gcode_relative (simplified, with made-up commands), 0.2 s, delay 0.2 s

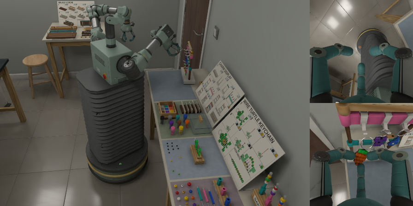R 606 -29 996, 60 -57 -56, -79 -50 -35, 26, tips 0 -23 132, 18 10 132, -18 9 132. L 327 319 1036, 0 0 -100, 76 -65 0, 40, tips 0 28 133, 24 -14 132, -24 -14 132. Base. Camera -648 -1375 1867, 48 63 -61, 81 -59 3

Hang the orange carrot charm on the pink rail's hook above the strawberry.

T1 G91 G1 X6.0 Y-4.0 Z-1.1 A0.0 B0.0 C0.0 S11.8
T2 G91 G1 X0.0 Y0.0 Z0.0 A0.0 B0.0 C0.0 S40.1
